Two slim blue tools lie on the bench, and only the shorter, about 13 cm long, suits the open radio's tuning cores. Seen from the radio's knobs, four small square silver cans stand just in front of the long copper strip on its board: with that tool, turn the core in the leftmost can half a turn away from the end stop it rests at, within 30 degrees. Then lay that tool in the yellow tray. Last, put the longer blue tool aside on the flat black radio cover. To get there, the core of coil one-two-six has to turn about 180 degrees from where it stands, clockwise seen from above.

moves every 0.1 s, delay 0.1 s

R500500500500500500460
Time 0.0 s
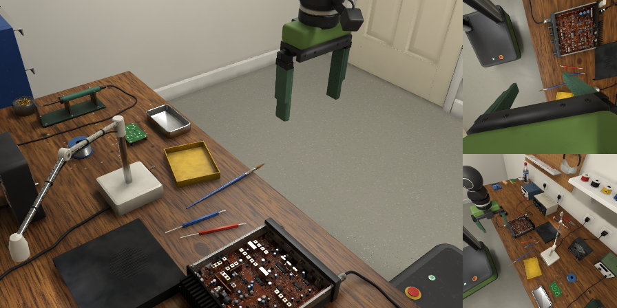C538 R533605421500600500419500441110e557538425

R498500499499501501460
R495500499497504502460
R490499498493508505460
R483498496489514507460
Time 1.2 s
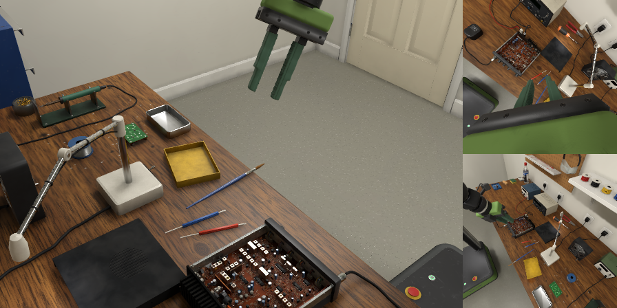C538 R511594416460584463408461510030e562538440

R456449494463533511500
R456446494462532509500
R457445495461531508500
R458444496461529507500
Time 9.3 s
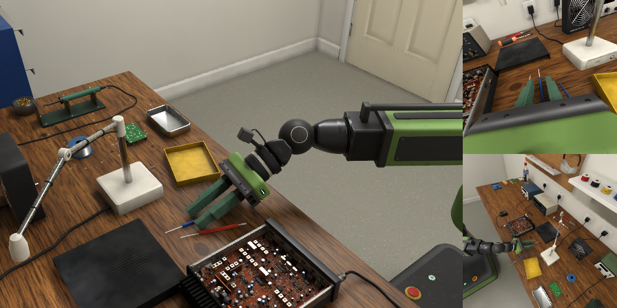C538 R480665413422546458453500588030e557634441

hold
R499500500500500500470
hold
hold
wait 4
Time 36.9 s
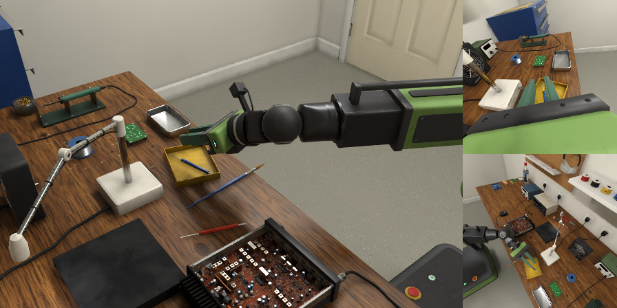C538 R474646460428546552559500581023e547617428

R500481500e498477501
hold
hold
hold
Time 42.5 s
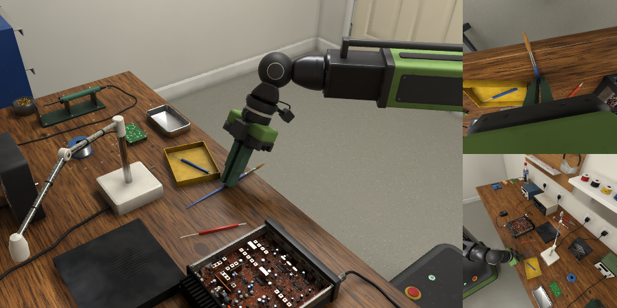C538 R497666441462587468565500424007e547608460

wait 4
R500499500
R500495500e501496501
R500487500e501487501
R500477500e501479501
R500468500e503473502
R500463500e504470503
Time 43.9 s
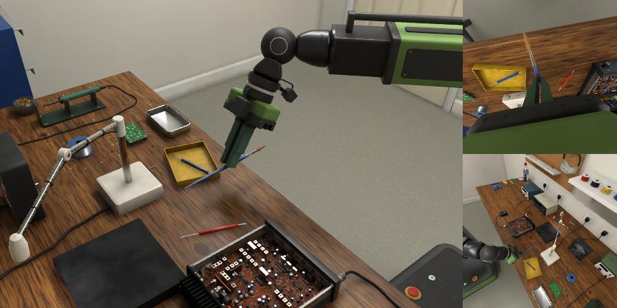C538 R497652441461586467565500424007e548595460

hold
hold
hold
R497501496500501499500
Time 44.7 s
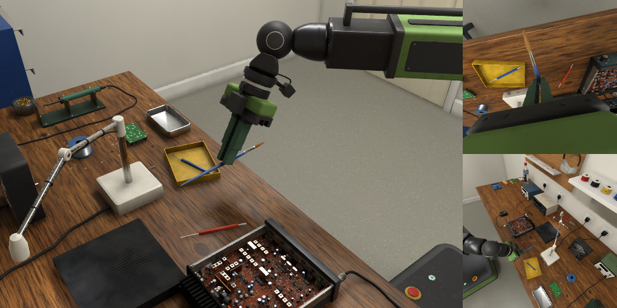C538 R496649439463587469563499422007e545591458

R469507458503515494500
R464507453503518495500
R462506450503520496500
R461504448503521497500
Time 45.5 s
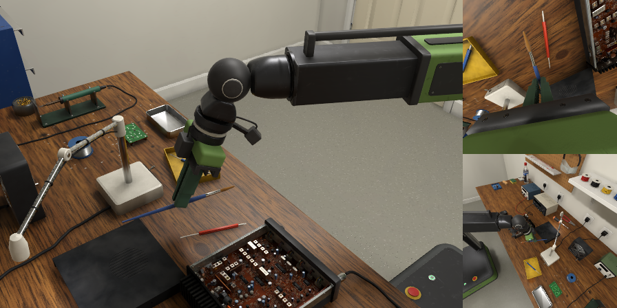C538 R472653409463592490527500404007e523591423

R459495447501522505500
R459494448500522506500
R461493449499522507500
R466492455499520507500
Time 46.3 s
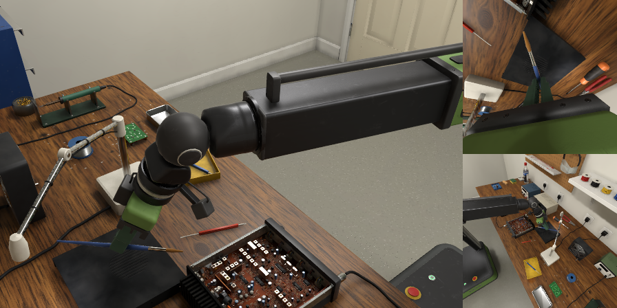C538 R451650382452588508486501401007e506591385

hold
R499499498
hold
hold
R500502500
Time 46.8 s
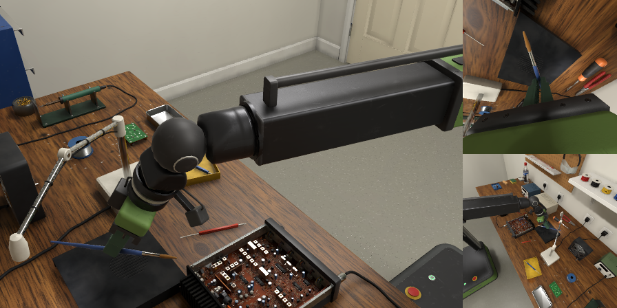C538 R449649379451587509483500402007e505591382

R500509500e500509501
R500518500e500518501
R500525500e500525501
R500527500e501527500
R500522500e501523500
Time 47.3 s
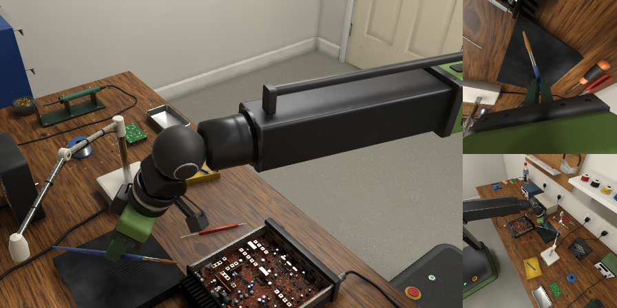C538 R449652379451587509483500402007e505595382

Re500514500
R500506500
hold
hold
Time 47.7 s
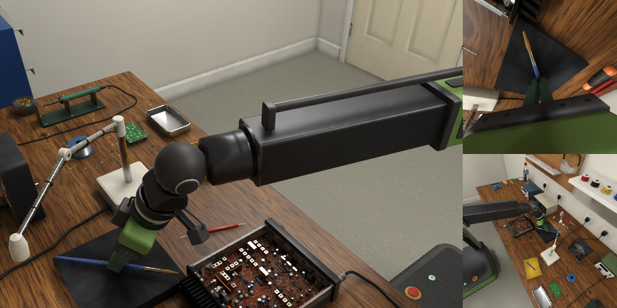C538 R449659379451587509483500402007e505601382

hold
R500501500
R500502500
R500503500
R500504500
R500505500
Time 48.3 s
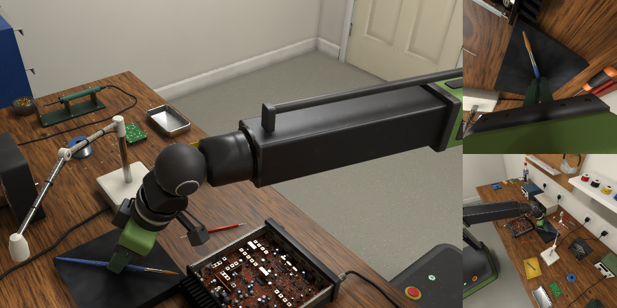C538 R449659379451587509483500402007e505601382

R500505500
R500505500
R500505500
R500500500e500499500
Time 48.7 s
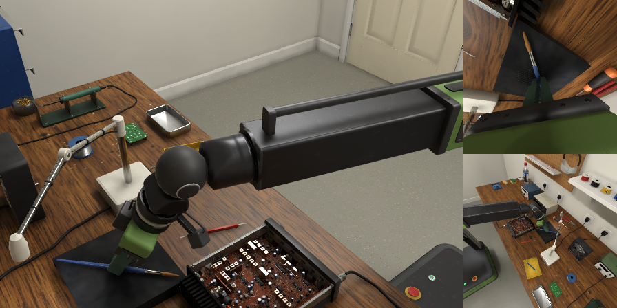C538 R449660379451586509483500402007e505603382

hold
hold
hold
hold
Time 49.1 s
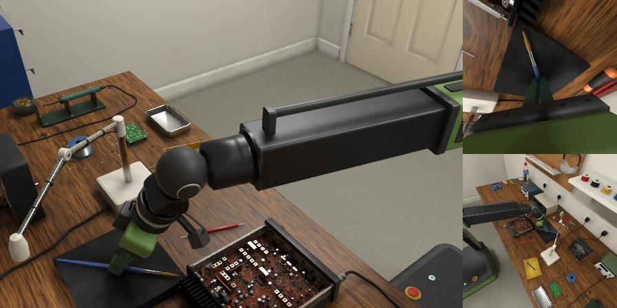C538 R449660379451587509483500402007e505602382

R500500500500500500528
hold
hold
hold
hold
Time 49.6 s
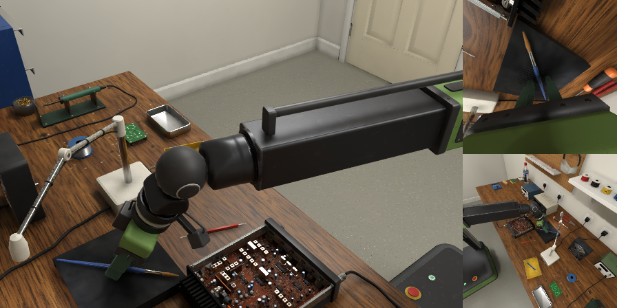C538 R449660379451587509483500402028e505602382

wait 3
R500499500
R500497500500500502500
R501493500501500506500
R502487501502500510500
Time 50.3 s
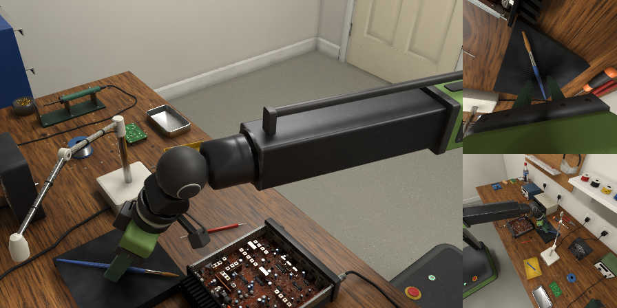C538 R449660379450586509483500402035e506602382

R504480502503500515500
R507472503503500519500
R512466505504500522525
R518462507504500523500
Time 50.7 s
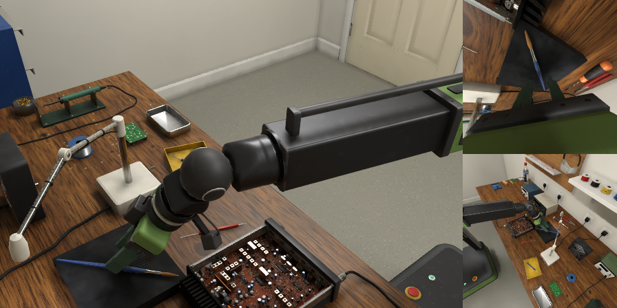C538 R450654380437577512482500402036e514602381

R522465508504500520500
R524472510503500515500
R522481510502500510500
R518489508
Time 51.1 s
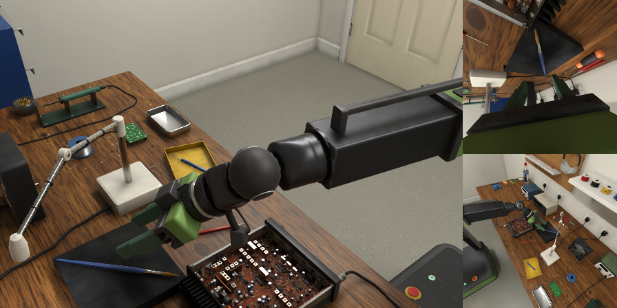C538 R457644382423562514482501402060e530602382

R512494506
R507498503500500501500
R503499502
hold
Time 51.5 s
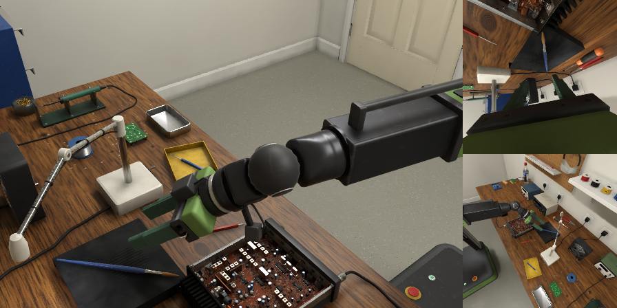C538 R461642384421559514483501402060e537602384

hold
hold
hold
hold
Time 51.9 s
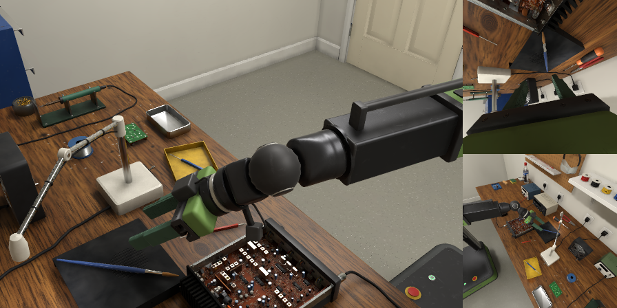C538 R461642384421559514482501402060e537602385

hold
hold
hold
hold
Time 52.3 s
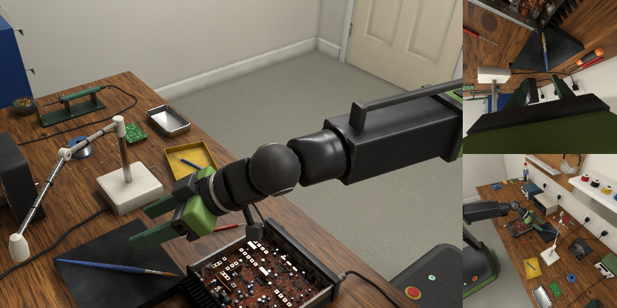C538 R461642384421559514482501402060e537602385

done
